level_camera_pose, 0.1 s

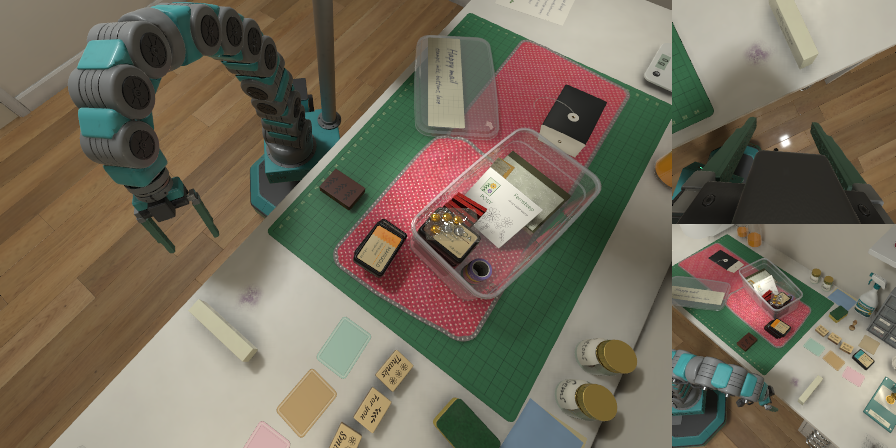R -304 635 237, 13 94 -31, -93 0 -37, 80. Camera 1459, -2 92 39, 100 2 0
R424659309513594469407500463080

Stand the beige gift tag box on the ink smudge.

R426655303521590462412500453080
